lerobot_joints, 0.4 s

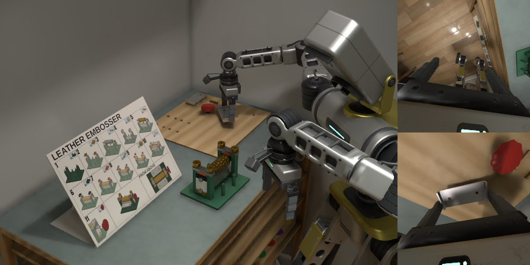R joints 83 118 -94 92 93 -79 -18, 177 -636 62, 0 0 -100, -13 -99 0, 105. L joints 123 45 -97 112 -63 97 -113, 369 164 264, 0 0 -100, 0 -100 0, 110. Torso joints 417. Base. Camera 862 1045 1045, -27 -81 -51, -95 32 -1
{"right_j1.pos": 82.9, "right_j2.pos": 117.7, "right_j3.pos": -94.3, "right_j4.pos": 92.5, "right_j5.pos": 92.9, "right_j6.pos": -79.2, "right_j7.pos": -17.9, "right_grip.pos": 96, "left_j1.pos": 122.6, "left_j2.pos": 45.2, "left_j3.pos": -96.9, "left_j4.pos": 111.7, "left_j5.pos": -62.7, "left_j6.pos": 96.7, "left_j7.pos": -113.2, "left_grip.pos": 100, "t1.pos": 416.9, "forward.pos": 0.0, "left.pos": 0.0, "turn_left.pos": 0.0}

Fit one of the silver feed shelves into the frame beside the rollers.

{"right_j1.pos": 80.7, "right_j2.pos": 119.6, "right_j3.pos": -81.3, "right_j4.pos": 109.8, "right_j5.pos": 94.4, "right_j6.pos": -89.2, "right_j7.pos": 5.6, "right_grip.pos": 87, "left_j1.pos": 122.6, "left_j2.pos": 45.2, "left_j3.pos": -96.9, "left_j4.pos": 111.7, "left_j5.pos": -62.7, "left_j6.pos": 96.8, "left_j7.pos": -113.2, "left_grip.pos": 100, "t1.pos": 416.4, "forward.pos": -0.1, "left.pos": 0.0, "turn_left.pos": 0.0}
